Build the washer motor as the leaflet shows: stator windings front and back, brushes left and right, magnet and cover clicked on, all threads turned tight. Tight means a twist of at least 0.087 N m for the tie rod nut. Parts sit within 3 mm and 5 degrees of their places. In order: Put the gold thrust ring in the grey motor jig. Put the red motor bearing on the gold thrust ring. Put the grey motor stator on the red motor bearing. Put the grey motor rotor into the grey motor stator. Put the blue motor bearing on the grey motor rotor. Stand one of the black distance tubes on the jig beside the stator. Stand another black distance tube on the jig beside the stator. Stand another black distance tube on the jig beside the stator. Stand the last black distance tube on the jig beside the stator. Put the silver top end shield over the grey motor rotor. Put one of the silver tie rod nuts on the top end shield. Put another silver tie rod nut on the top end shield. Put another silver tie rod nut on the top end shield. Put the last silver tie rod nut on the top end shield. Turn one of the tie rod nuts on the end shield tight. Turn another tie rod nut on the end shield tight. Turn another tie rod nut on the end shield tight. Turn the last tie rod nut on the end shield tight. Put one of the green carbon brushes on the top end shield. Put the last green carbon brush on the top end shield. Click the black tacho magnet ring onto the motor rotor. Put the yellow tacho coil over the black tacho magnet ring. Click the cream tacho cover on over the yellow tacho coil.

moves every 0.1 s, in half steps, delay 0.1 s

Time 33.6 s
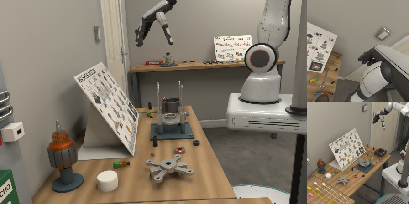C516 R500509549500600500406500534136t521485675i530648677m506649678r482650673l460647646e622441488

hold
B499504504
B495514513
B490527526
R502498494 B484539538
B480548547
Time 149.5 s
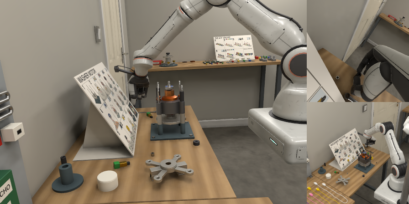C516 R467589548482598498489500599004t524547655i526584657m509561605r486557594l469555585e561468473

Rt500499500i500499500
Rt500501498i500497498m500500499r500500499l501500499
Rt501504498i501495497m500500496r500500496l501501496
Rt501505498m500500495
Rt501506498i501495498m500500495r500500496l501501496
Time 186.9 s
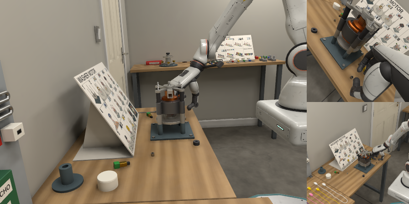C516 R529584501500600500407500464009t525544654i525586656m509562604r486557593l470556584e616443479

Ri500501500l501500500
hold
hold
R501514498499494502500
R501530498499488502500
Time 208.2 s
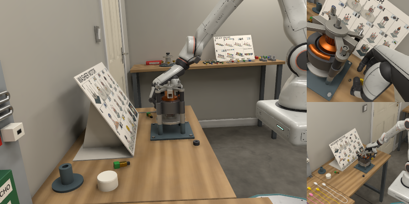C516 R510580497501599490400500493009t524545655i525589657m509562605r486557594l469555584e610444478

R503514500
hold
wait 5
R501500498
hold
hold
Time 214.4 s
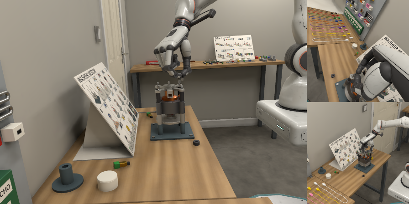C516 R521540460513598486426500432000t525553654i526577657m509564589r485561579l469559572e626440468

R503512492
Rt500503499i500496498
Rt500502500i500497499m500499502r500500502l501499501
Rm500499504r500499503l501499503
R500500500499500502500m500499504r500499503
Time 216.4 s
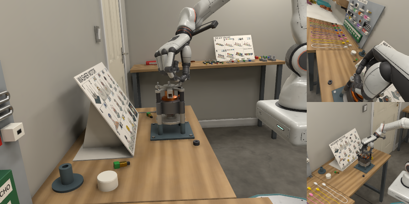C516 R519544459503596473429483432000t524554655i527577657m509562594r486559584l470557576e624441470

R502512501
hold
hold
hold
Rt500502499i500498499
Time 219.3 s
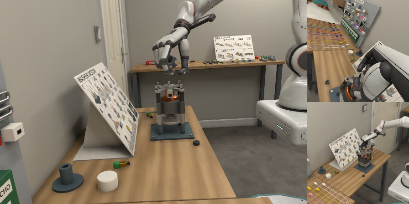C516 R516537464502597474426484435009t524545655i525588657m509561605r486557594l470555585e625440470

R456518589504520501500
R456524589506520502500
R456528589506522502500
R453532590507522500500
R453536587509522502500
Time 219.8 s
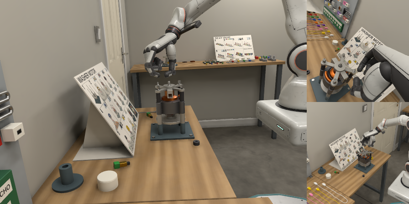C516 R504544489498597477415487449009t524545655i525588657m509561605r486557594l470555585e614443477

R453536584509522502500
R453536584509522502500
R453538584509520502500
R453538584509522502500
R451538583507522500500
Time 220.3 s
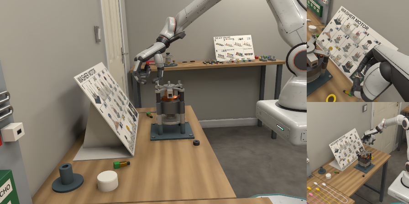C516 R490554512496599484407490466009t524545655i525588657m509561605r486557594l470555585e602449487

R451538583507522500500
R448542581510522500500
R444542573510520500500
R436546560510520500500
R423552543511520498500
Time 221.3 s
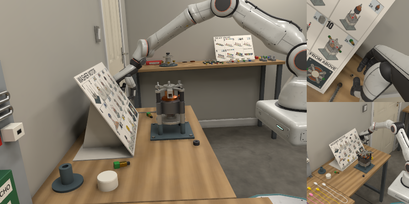C516 R456582540501600498400501497009t524545655i525588657m509562605r486557594l470555585e573475501

hold
R500500497503500502500
hold
hold
R501514496
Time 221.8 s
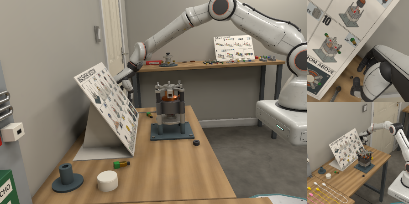C516 R453584541500600500400500499009t524545655i525588657m509562605r486557594l470555585e570478500

R502530494
R504538495
R501532498
R501524498
R501516498
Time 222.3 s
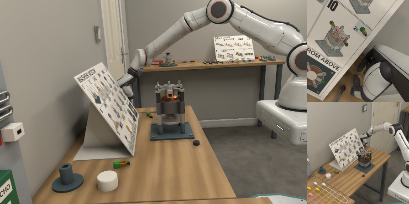C516 R453592540500600500400500499009t524545655i525588657m509562605r486557594l470555585e568481501

hold
hold
hold
Rt500505500i501494500
hold
Ri501494500
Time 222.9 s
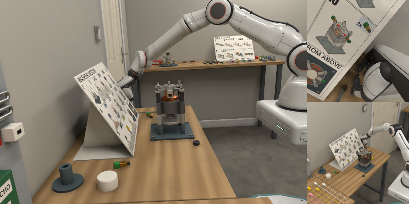C516 R453594540500600500400500499005t524547655i525585657m509562605r486557594l470555585e568482501

Rt500503500i500494500
Rt500503500i500494500
Rt500503500i500494500
Rt500500499i500498499
R503500500t501502498i501497498m500500499r500500498l500501498
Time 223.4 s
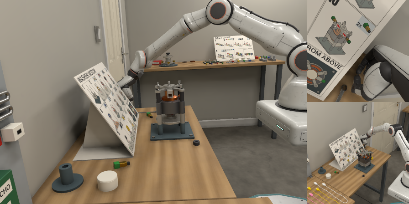C516 R453594540500600500400500499000t524551656i526579658m509562605r486557594l470555585e568482501

Rt501505496i501495496m500500495r500500496l501500496
Rr500500496l501501496
Rt501506498i501494498m500500495r500500496l501501496
Rm500500496r500500496l501501496
Rm500500496r500501496
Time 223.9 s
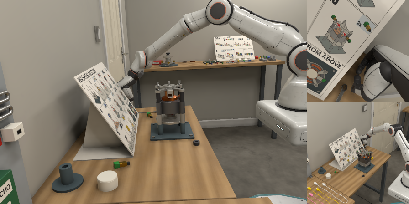C516 R453594540500600500400500499000t525551654i526577657m509562599r486557588l470556580e568482501

Ri501495497m500500496r500501496l500501497
Rm500500496r500501496l500501497
R501492498m500500496r500501496l500501497
R500480500m500500496r499501497l500501497
R508462499499498502500
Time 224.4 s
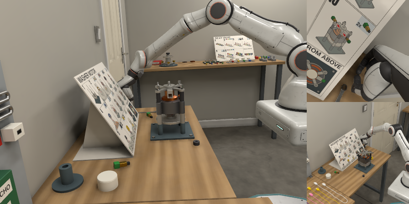C516 R453593540500600500400500499000t525551654i527577657m509562592r486558582l470558574e568482501

R521450498499496502500m500502498r499502498l500501498
R542440497499492502500
R564432495498486503500
R576428492495482504500
R580428482496478502500
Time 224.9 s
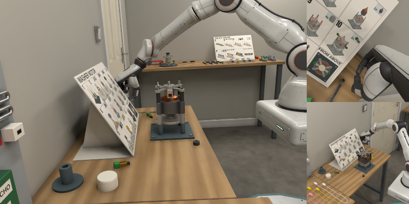C516 R463578539497600499400497491000t525551654i527577657m509564590r485560580l469559572e576471500

R573434465497476500500
R562442444497476498500
R552448426498476496500
R545452416499474494500
R541452411501474496500
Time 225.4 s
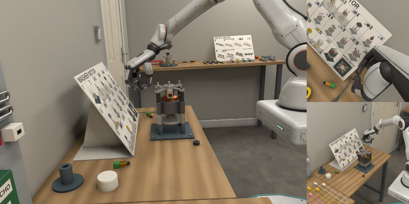C516 R480562526496600498405495470000t525551654i527577657m509564590r485560580l469559572e592456493

R539454410501474496500
R541454408500474497500
R539456407500474497500
R538456409500474497500
R538456409501474496500
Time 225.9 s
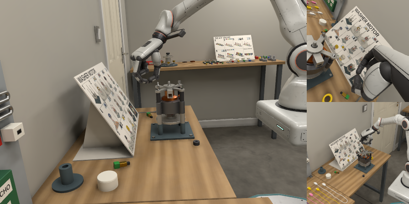C516 R491550501497600500415497448000t525551654i527577657m509564590r485560580l469559572e603447482

R537460413501476496500
R535468419500476497500
R528484436500482497500
R517502460500488497500
R507510483
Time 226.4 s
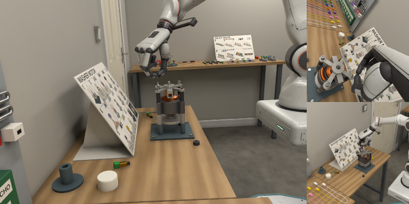C516 R499542481498600502427500432000t525551654i527577657m509564590r485560580l469559572e613443474

R504508495
R503502500496500499500
hold
hold
R502504501
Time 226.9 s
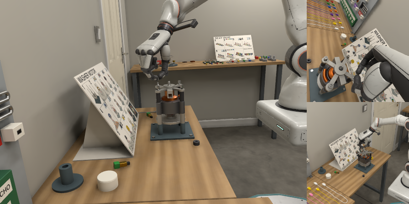C516 R500544479499600500428499431000t525551654i527577657m509564590r485560580l469559572e613443474

R500508503
R500510503
R500510503
R502512501
R502510501
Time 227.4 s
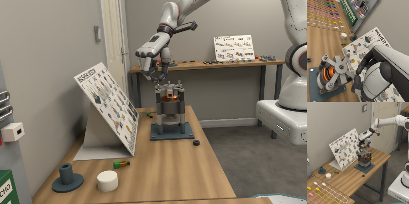C516 R500546480499600500428499431000t525551654i527577657m509564590r485560580l469559572e611443474

hold
R502500501
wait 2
Rt500503499i500497499
Rt500499500i500499500
Ri500501500
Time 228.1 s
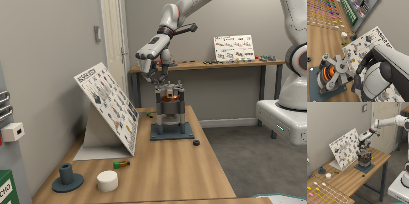C516 R500547480499600500428499431000t525552654i526578657m509564590r485560580l469559572e611443474

Rt500498500i500502500
Rt500498500i500502500
Rt500497500i500503500
Rt500496500i499507499m500499506r500500504l501498504
Rt500498500m500498510r500498505l500498505
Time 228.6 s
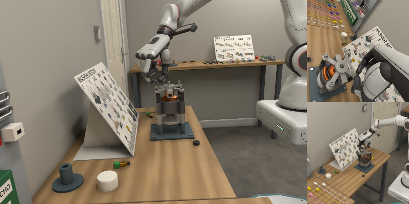C516 R500547480499600500428499431002t525549654i526581657m509564590r485560580l469559572e611443474

Rt500499500m500498511r501496506l501497505
Rm500500508r500498507l501499506
Rm500500503r500499506
Rm500500503r500501505l500500504
Rr500500503
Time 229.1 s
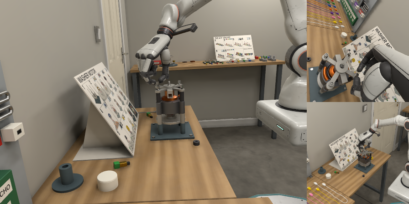C516 R500547480499600500428499431007t525547654i525587656m509562603r486557590l470556581e611443474

Rm499500503r500500503l500500502
Rl501500502
hold
R503492500
R503478500
R502468501
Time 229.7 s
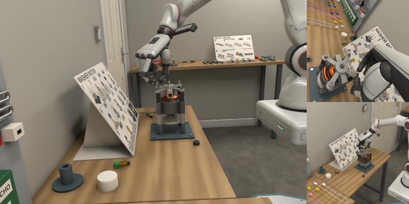C516 R500547480499600500428499431006t525547654i525587656m508561605r486557594l470556584e611443474

R502464501
R503472500
R503484500
hold
hold
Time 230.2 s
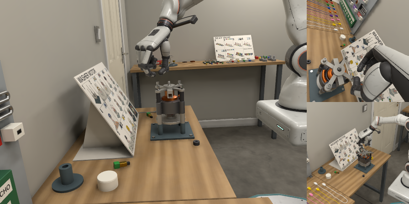C516 R500540480499600500428499431006t525547654i525587656m508561605r486557594l470556584e614443473

hold
Rt500495506i498506508
Rt500479518i496525520
Rt498457522i495546520
Rt499452514i498545510
Rt499463503i501527501
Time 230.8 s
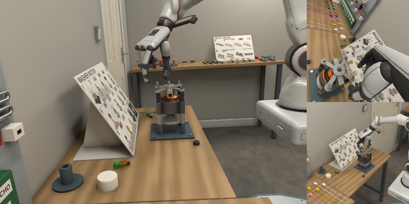C516 R500540480499600500428499431059t524514677i520626679m508561606r486557594l470556584e613443473

Rt499482498i502514497
Rt498491498
hold
hold
R500498500502500501500t500503501i500499500
R501498498505500504500t500508501i500493500
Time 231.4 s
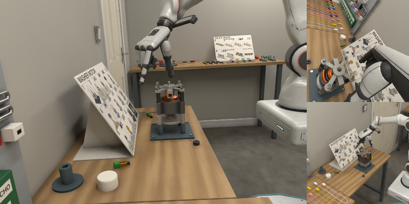C516 R500540480499600500428499431097t521485675i522644678m508561606r486557594l470556584e613443473

R504496498506500505500t500513501i500491500
R504494498505500506500t500513500i500491499
R504496498505500506500t499511500i499491499
R504496498508500506500t499512500i499489500
R504496498508500506500t500513500i500488500
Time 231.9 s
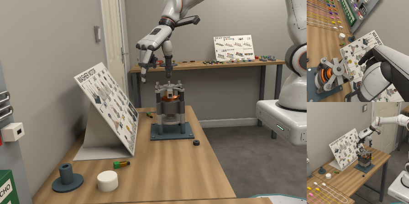C516 R500539480495600504428499431073t521501677i522630678m508561606r486557594l470556584e617442472

R504494498505500506500t500511500i500488500
R504494498505500506500t500510500i500488500
R504496498507500508500t500510500i500488500
R504496498507500508500t500510500i500488500
R504496498508498506500t500510500i500488500
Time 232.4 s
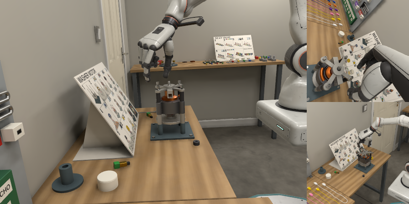C516 R500538479489599511427499431046t521519677i521610678m508561606r486557594l470556584e622441470

R504498498508498506500t500510500i500488500
R504496498505500506500t500510500i500488500
R504496498505500506500t500510500i500487500
R504496498508500506500t500511500i500494500
R504494498508500506500t500511500i500495500
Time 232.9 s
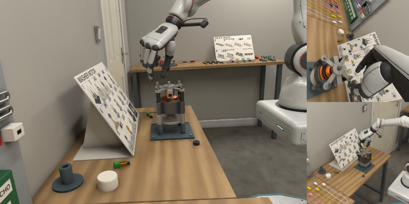C516 R500538479483597517428500431021t521534677i522592679m508561606r486557594l470556584e626440468

R504496498505500506500t500502499i500494499m500501500
R504496498505500506500t501510497i502484496m500500497r500501497l500500498
R504498498506500505500t500503500i501500500m500501500r499500500l500500501
R503498500506500505500t501506499i501497499m500500499r500500499l500500499
R503498500t500496502i499508502m500500501r500500501l500500501
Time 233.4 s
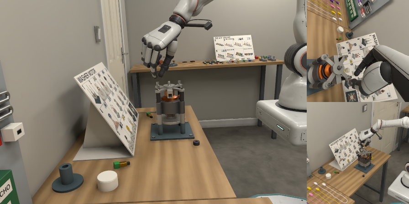C516 R501537479478595523428500431001t522548675i523578676m509562604r486557592l470556583e631440467

Rt500499501
Rm500500501r500500501
Ri499502500
hold
R502502501
R502518501500500503500
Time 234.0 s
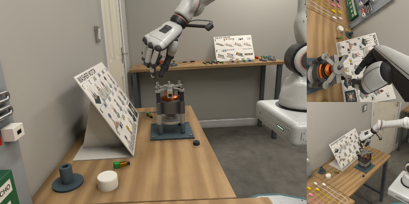C516 R501537479477594525428500431006t522546677i522585678m509562606r486557594l469556584e632440467

R502534501
R502534501
R502524501
R502512501
hold
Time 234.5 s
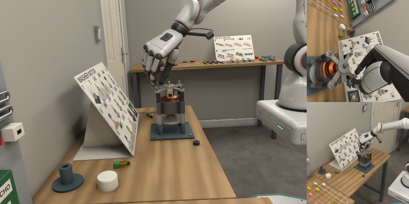C516 R501544479476594525428500431006t522546677i522585678m509562606r486557594l469556584e629440467

hold
hold
R483500500
R469500495500502500500
R489500477
R522498464
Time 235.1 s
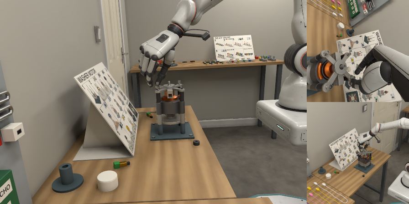C516 R497544478476594525427500432009t521544677i522585678m509562606r486557594l469556584e626440468

R546498489t503505499
R549498524t506510498
R518498550t502505499
R481500546498500499500t500501500
R458502516t499499501
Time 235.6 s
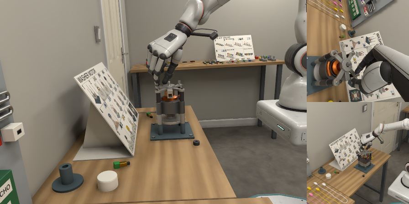C516 R504544481475594524428499431007t522548676i522591679m509562606r486557594l469556584e632440467

R458502476i500495499
R489498452t500499500
R522496454
R544498488t504504499
R547498525t506509498
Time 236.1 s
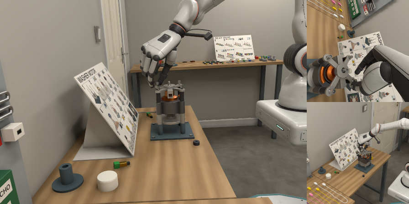C516 R500544475476594525427500431013t518540678i522586678m509562606r486557594l469556584e628440467

R518498550
R483498547t500501500i500501500
R458500516i500497499
R459502475i500495499
R487500450t500499500
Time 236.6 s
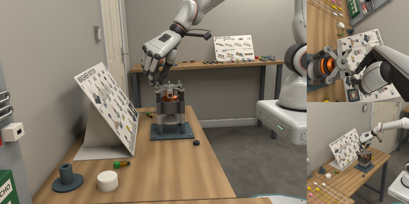C516 R498544481476594524427499431006t522547677i522587678m509562606r486557594l469556584e627440468

R522498454
R546496489t504504499
R547498525t506509499
R516498549
R481500546t500501500
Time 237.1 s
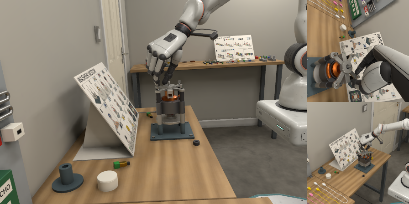C516 R505544479475594525427499431007t522547677i522587678m509562606r486557594l469556584e633440466

R459500515
R459502475t499499500
R487498450
R521498455
R546498489
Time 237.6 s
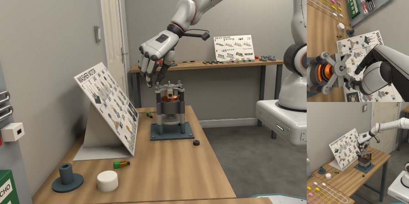C516 R498544477477594525427500431013t516540678i522586678m509562606r486557594l469556584e626440468

R549498524t507509499
R517498547t503505499
R481500546t501501500
R458500516t499499500
R457500478t499499500i501495499l501500500
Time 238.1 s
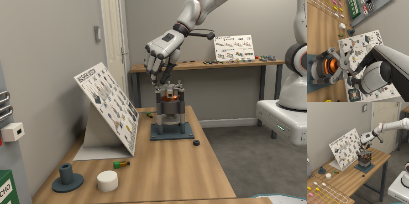C516 R501544483476594525427499431007t522547677i522588679m509562606r486557594l469556584e630440467

R487500450
R522498454i501500500
R546496489i499500500
R547498525t507509499
R518500550
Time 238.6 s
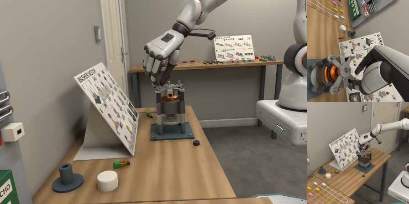C516 R503544476476594525427500431008t521545677i522586678m509562606r486557594l470556584e631440467

R483500547t500501500
R459500515i500497499
R458502476t499499500i501495499
R487500453
R521498455
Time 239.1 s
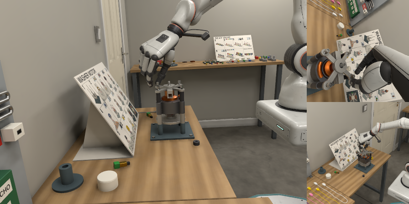C516 R497545479477594525427500431008t520545677i522586678m509562606r486557594l470556584e626440468

R545496486t503504499
R547498525t506509499i499500500
R518498550
R483500547t501501500
R458500516t500499500i500498499
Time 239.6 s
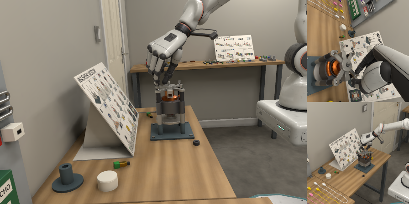C516 R504544481475594524428499431008t522548677i522591679m509562606r486557594l470556584e632440467

R458502476t499499500i500495499
R487498450i500499500
R522498454
R547498487
R548498526t507509499
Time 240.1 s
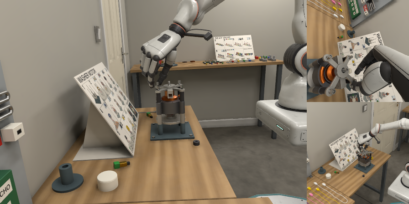C516 R500545475476594525427500431013t517540678i522586678m509562606r486557594l470556584e628440467

R518498550t503505499
R483500547t501501500
R458500516
R458502476t499499500i500495498
R487498450i500499499
